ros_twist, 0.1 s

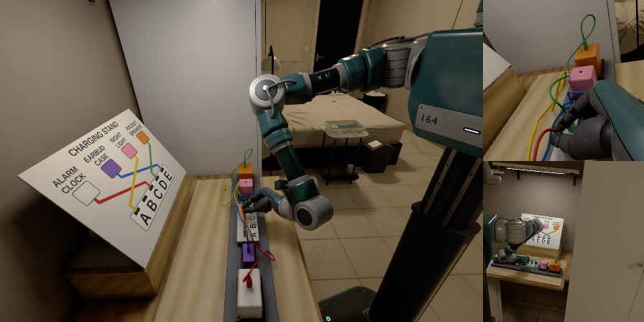R 476 -208 101, 76 -35 -55, -37 -93 7, 0, tips 16 40 125, 17 54 126, 6 44 69, -10 41 61, -21 40 56. Base. Camera 628 282 556, -25 -84 -49, -95 31 -5

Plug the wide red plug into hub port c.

twist: {linear: {x: 0.000, y: 0.004, z: -0.012}, angular: {x: 0.00, y: 0.00, z: 0.00}}
gripper: {position: 0.000}
thumb: {thumb_x: 0.001, thumb_y: 0.009, thumb_z: 0.000}
index: {index_x: 0.000, index_y: -0.025, index_z: -0.008}
middle: {middle_x: 0.000, middle_y: 0.000, middle_z: 0.000}
ring: {ring_x: 0.000, ring_y: 0.000, ring_z: 0.000}
little: {little_x: 0.000, little_y: 0.000, little_z: 0.000}
cmd_vel: {linear: {x: 0.000, y: 0.000}, angular: {z: 0.00}}
